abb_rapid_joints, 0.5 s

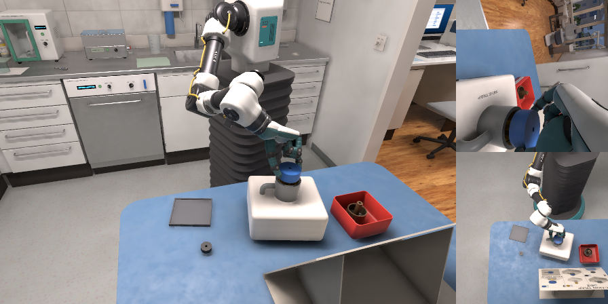R joints 30 33 92 69 -86 -90, 572 -328 184, 59 -2 -81, 3 100 -1, 37, tips 15 10 124, 15 80 125, 7 45 63, -11 42 56, -22 42 51. Torso joints 452. Base. Camera 969 -798 623, -69 47 -55, 55 83 2
MoveAbsJ [30.5,33.5,92.5,68.9,-85.8,-90.2], vmax, fine, tool0;
g_MoveTo 37.4;
Set_thumb [15.3,10.1,124.4];
Set_index [14.9,79.6,125.1];
Set_middle [6.7,45.3,62.7];
Set_ring [-10.6,42.4,56.0];
Set_little [-22.1,41.9,50.8];
Set_torso [452.0];
Set_base [0.0,0.0,0.0];

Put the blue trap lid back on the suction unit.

MoveAbsJ [30.1,33.4,92.2,68.8,-85.5,-90.6], vmax, fine, tool0;
g_MoveTo 22.2;
Set_thumb [16.3,26.1,122.6];
Set_index [16.2,65.2,123.2];
Set_middle [6.7,44.6,62.3];
Set_ring [-10.8,42.7,55.7];
Set_little [-21.7,41.9,50.8];
